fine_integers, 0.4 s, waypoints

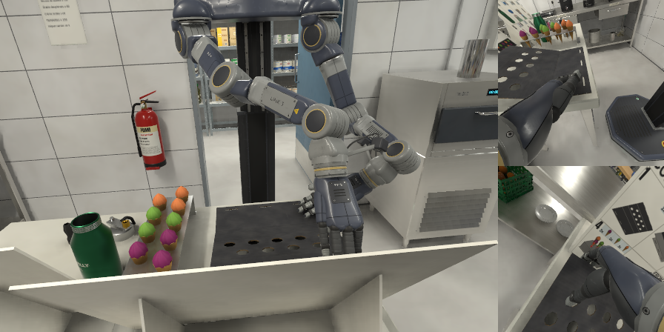R 663 92 77, -14 0 -99, 99 1 -14, 88, tips 15 -2 126, 21 101 126, 4 101 126, -13 101 121, -28 101 104. L 397 169 -3, -42 -16 -89, -25 97 -6, 28, tips 55 -104 74, 26 -141 100, 5 -154 102, -17 -145 97, -40 -123 85. Base. Camera 1067 -94 434, -91 4 -40, 7 100 -4
66339,9230,7693,-21409,-21610,1513,8794,1524,-166,12573,2082,10134,12567,401,10121,12565,-1261,10139,12147,-2817,10067,10429,39728,16872,-317,3180,-26615,1576,2835,5519,-10399,7421,2620,-14118,10000,454,-15350,10179,-1736,-14503,9730,-3955,-12292,8493,0,0,0

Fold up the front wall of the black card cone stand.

63193,9022,12929,-21458,-21716,1298,6466,1514,1321,12710,2081,9369,12723,404,9520,12537,-1259,9652,12241,-2818,9867,10575,39530,16911,-631,3248,-26442,1256,2830,5568,-10375,7411,2688,-14298,9766,481,-15293,10214,-2035,-13903,10230,-4100,-12152,8658,-14,-19,0
